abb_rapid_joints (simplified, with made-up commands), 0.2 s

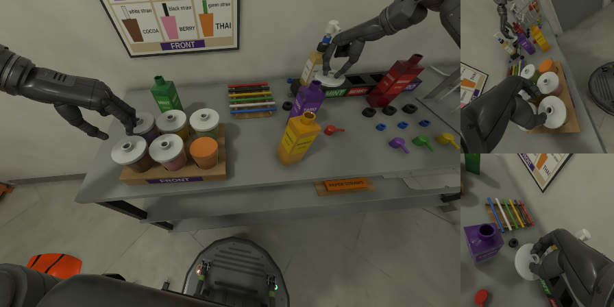R joints 107 32 -74 53 100 -75 -28, 688 -205 163, 0 1 -100, 65 76 1, 16, tips 15 29 124, 25 59 126, 6 61 125, -10 41 57, -21 41 53. L joints 86 92 -44 122 123 -81 -23, 350 314 179, 0 0 -100, -50 87 0, 37, tips 15 -20 124, 24 -73 125, 7 -73 125, -10 -40 66, -22 -39 60. Torso joints 162. Base. Head 10 45. Camera 169 15 427, 54 12 -83, 17 -98 -3
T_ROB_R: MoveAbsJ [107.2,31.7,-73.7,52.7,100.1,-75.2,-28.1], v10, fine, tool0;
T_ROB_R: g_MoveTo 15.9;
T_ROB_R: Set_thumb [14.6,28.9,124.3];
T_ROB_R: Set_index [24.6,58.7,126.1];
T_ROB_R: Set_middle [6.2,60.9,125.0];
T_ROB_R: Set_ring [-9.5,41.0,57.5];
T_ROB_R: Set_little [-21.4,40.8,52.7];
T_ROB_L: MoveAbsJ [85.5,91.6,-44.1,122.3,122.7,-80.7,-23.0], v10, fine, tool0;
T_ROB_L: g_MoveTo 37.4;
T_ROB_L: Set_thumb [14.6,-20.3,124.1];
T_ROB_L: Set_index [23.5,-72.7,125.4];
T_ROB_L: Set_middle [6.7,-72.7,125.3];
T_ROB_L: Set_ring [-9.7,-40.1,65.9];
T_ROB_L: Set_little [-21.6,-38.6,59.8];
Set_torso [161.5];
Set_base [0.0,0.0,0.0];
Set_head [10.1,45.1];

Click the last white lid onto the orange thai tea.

T_ROB_R: MoveAbsJ [111.7,29.9,-73.3,54.7,99.8,-78.5,-22.5], v300, fine, tool0;
T_ROB_R: g_MoveTo 1.0;
T_ROB_R: Set_thumb [17.0,47.2,118.8];
T_ROB_R: Set_index [22.4,49.0,122.9];
T_ROB_R: Set_middle [5.8,53.1,121.4];
T_ROB_R: Set_ring [-10.6,41.9,56.7];
T_ROB_R: Set_little [-21.4,41.7,50.8];
T_ROB_L: g_MoveTo 37.2;
T_ROB_L: Set_thumb [14.5,-20.5,124.0];
T_ROB_L: Set_index [23.5,-72.6,125.4];
T_ROB_L: Set_ring [-9.8,-40.1,65.5];
T_ROB_L: Set_little [-21.4,-38.6,59.9];
Set_base [0.0,-0.1,0.0];
Set_head [10.0,45.1];
